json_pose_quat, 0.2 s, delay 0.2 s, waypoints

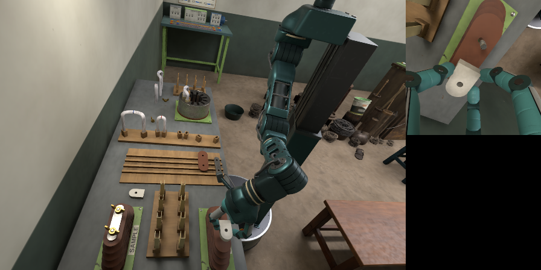R 102 586 148, 0 1 -100, -92 -40 0, 33, tips 0 -38 153, 16 9 153, -16 9 153. Base. Camera 176 898 699, 14 -76 -64, -94 -31 16
{"arm": {"position": [0.102, 0.586, 0.148], "rotation": [0.001, -0.836, 0.548, 0.003], "gripper": 0.033, "thumb": [0.000, -0.038, 0.153], "index": [0.016, 0.009, 0.153], "middle": [-0.016, 0.009, 0.153]}, "base": [0.000, 0.000, 0.000]}

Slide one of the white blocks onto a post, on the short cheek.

{"arm": {"position": [0.101, 0.586, 0.131], "rotation": [0.000, -0.836, 0.549, -0.003], "gripper": 0.019, "thumb": [0.000, -0.032, 0.152], "index": [0.011, 0.006, 0.151]}}
